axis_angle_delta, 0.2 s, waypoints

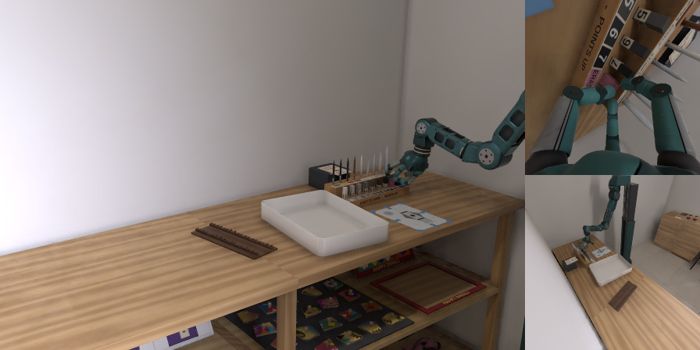R 561 251 67, 63 35 -70, 66 25 71, 19, tips 0 -4 145, 20 12 152, -22 13 152. Base. Camera -1416 1218 747, 93 -22 -30, -23 -97 0

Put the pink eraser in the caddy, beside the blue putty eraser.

position: -0.2 -0.1 0.1; gripper: 1.9; thumb: 0.0 0.1 -0.1; index: 0.0 0.0 0.0; middle: 0.0 0.0 0.0
base: 0.0 0.0 0.0
